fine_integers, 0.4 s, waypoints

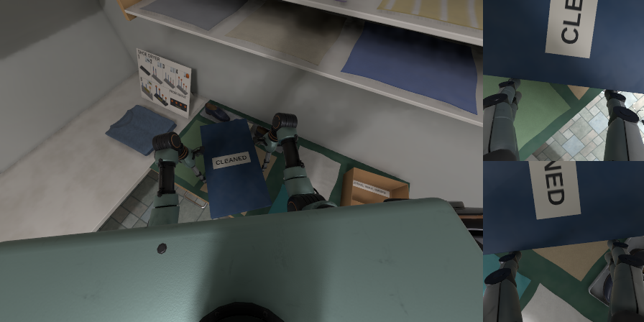R 490 -135 142, -3 29 -96, 100 4 -2, 126, tips 0 -75 145, 12 75 147, -12 74 147. L 456 152 140, 3 -30 -95, -98 -19 3, 126, tips 0 74 146, 12 -73 147, -12 -74 147. Base. Head -6 63. Camera 117 -5 835, 45 -4 -89, -10 -100 0
49004,-13519,14152,-20097,-20921,-2804,12610,0,-7499,14523,1151,7464,14698,-1151,7367,14672,45596,15174,14008,22452,-18529,3119,12610,0,7399,14628,1152,-7317,14711,-1152,-7409,14653,0,0,0,-978,10989

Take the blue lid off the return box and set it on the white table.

48980,-13408,14165,-20106,-20872,-2859,12610,0,-7403,14550,1152,7530,14589,-1151,7360,14675,45607,15012,14048,22506,-18457,3143,12610,0,7503,14528,1152,-7385,14682,-1152,-7410,14652,145,258,105,-976,10988
